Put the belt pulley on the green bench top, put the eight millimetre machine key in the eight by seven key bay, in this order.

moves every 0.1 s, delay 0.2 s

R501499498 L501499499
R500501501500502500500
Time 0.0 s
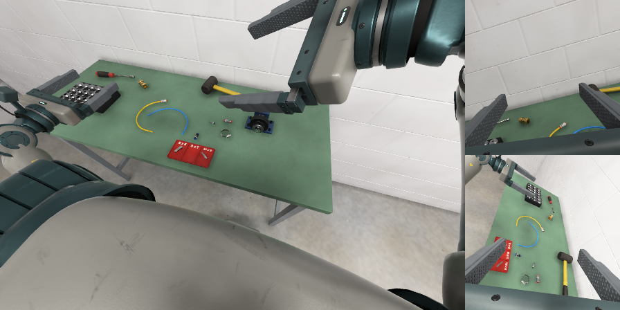C559 R502538320433550555536457583128e618543306 L388575369526507596596513474128e391640259

R500504507499504501500
R499512517497510503500 L500498498
R499520529495516504500
R499530540493523506500
R499536547492529507494
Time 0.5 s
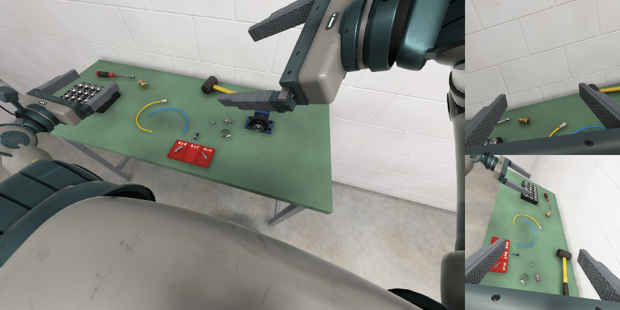C559 R501541324437550559543460581128e617544307 L388575369526507596596513474128e391640260

R501542549491533507500
R503545546491534507488e463523518
R506548539491534508500e471508513
R510550532491535508489e477489510
R514551523491535508500e481477509 Le503499500
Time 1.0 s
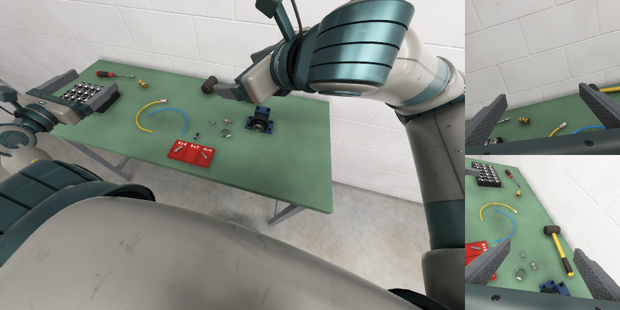C559 R501556343458553573574473562112e604554314 L388575369525507596596513474128e390640259

R518554515491535508489e480476509
R522557506490534508500e480481508
R525557500490534507489e479482507 Le498501502
R528560492490533507500e480484506
R531562485490533507497e483489505
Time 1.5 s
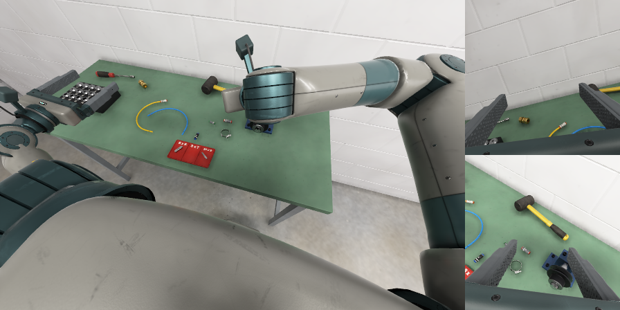C559 R508582353494562578599492514079e595548318 L388576369525507596596513474128e391640259

R531558483492527506500e490490503 Le500500501
R529553484494518504500e496490500
R523541488497510502500e501489499 Le503498499
R517530491e501493499
R510515495e501495499
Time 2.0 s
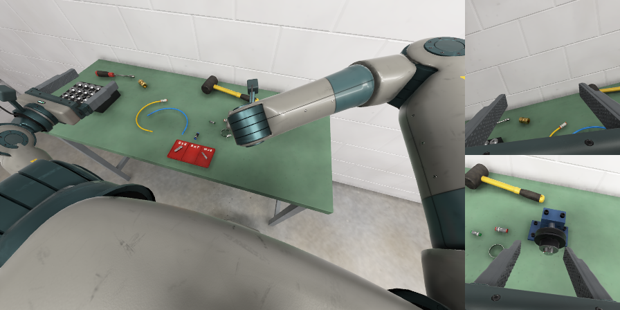C559 R520607348518571568597500475076e589542320 L388575369526507596596513474128e390639260

R505507497e501498499
Re502498499 Le501499500
hold
hold
R501500499
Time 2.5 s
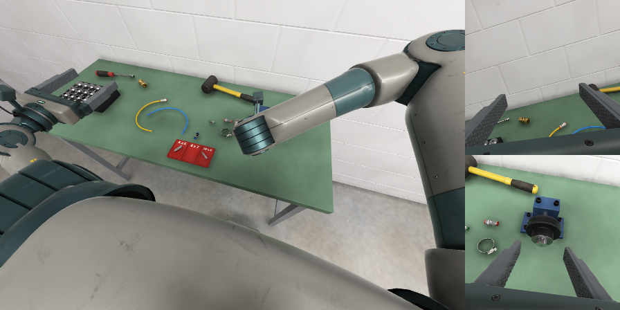C559 R524613347519572567596500473076e590540319 L388575369526507596596513474128e390640260

R501502502
R502506506500500500497
R503513512
R505519518500501501492
R506521521
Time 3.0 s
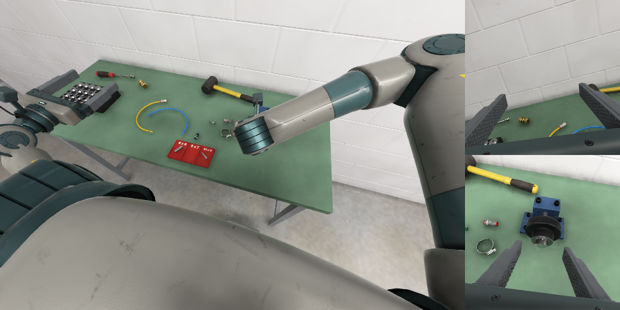C559 R524615349519572567596500473073e590541320 L388575369526507596596513474128e391640259

R507521519500501500497
R505515514500500500500e504508499
R503510509e502505500
R502505505e502502499
Re501502500
